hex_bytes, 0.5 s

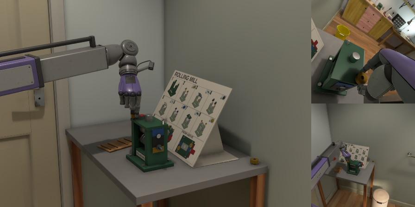R -71 390 1395, 1 100 0, 15 0 -99, 6, tips 7 29 121, 16 67 123, 7 32 70, -8 29 65, -17 31 56. Base. Camera 555, 0 25 97, 100 1 0

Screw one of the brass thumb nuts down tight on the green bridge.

7FF8097F3800800800C6684577A80E7F58BF80880180D85380680B8547F9800867800800800
